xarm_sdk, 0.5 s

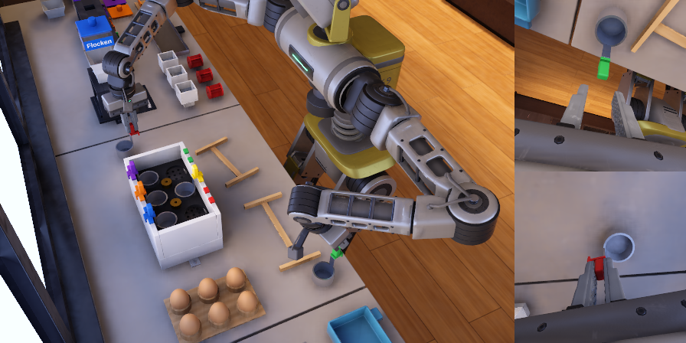R 487 -287 92, 0 0 -100, 99 14 0, 11. L 179 326 142, -49 -10 -87, 20 -98 0, 33. Base. Camera 629 900 1070, -29 -64 -71, -91 41 0
right.set_servo_cartesian([486.5, -287.4, 92.0, 179.8, -0.1, 98.3])
right.set_gripper_position(85)
left.set_servo_cartesian([178.6, 325.8, 142.1, 180.0, 29.8, 11.3])
left.set_gripper_position(257)
base.move(0.0, 0.0, 0.0)

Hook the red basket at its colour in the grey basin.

right.set_servo_cartesian([485.8, -284.6, 148.8, 179.7, -0.1, 98.3])
right.set_gripper_position(0)
left.set_servo_cartesian([178.7, 326.0, 142.2, 180.0, 29.8, 11.3])
base.move(0.1, 0.0, 0.0)
